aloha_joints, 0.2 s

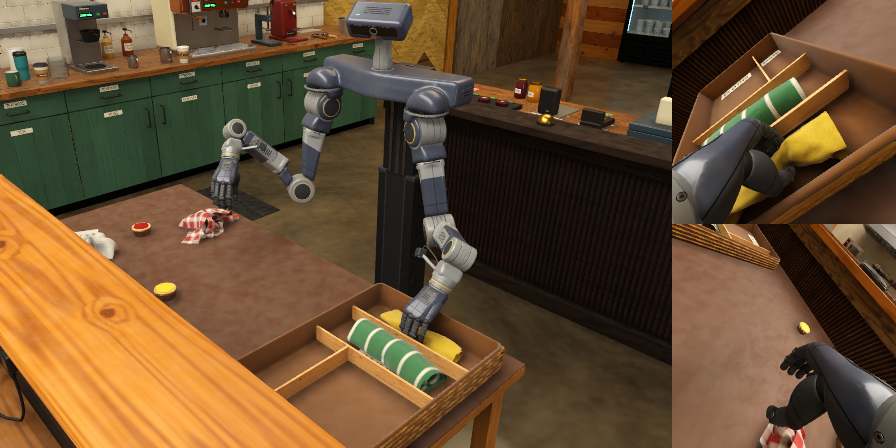R joints 14 22 24 110 28 -114 -54, 418 -302 148, 0 0 -100, 84 54 0, 57, tips 15 11 124, 21 83 125, 4 83 125, -12 83 121, -27 86 109. L joints 67 25 -23 79 40 -82 -48, 433 467 22, -3 -9 -100, -99 12 2, 15, tips 16 -32 123, 21 -65 125, 4 -60 123, -12 -65 122, -28 -68 110. Torso joints 649. Base. Camera 1499 1200 964, -65 -62 -44, -69 72 0
[1.165, 0.436, -0.397, 1.374, 0.695, -1.425, -0.836, 0.16, 0.016, -0.032, 0.123, 0.021, -0.065, 0.125, 0.004, -0.060, 0.123, -0.012, -0.065, 0.122, -0.028, -0.068, 0.110, 0.242, 0.392, 0.416, 1.928, 0.496, -1.997, -0.944, 0.59, 0.015, 0.011, 0.124, 0.021, 0.083, 0.125, 0.004, 0.083, 0.125, -0.012, 0.083, 0.121, -0.027, 0.086, 0.109, 0.649, 0.000, 0.000, 0.000]

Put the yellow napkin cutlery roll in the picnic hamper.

[1.155, 0.440, -0.402, 1.371, 0.690, -1.413, -0.832, 0.39, 0.015, -0.021, 0.124, 0.021, -0.073, 0.125, 0.004, -0.075, 0.125, -0.013, -0.071, 0.122, -0.028, -0.073, 0.109, 0.241, 0.395, 0.415, 1.921, 0.493, -1.993, -0.944, 0.59, 0.015, 0.011, 0.124, 0.021, 0.083, 0.125, 0.004, 0.083, 0.125, -0.012, 0.084, 0.121, -0.027, 0.085, 0.109, 0.649, 0.000, 0.000, 0.000]
